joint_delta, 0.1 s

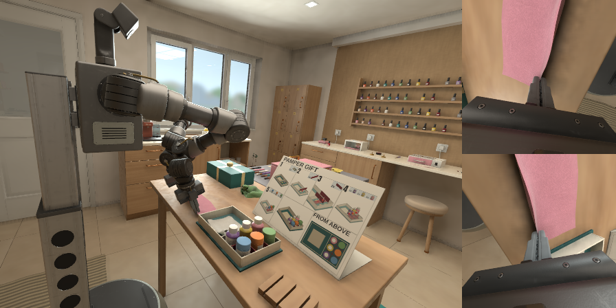R joints 82 10 -140 136 -75 -57 137, 336 -213 23, 34 -3 -94, 94 -8 34, 2. L joints 81 -19 -124 108 -75 -34 126, 353 -35 24, 34 -3 -94, -94 8 -34, 2. Torso joints 807. Base. Camera -50 -936 466, 59 78 -22, 80 -59 8

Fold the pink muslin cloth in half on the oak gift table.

R500502501500501500497514 L501505503503504500496514 B500500500
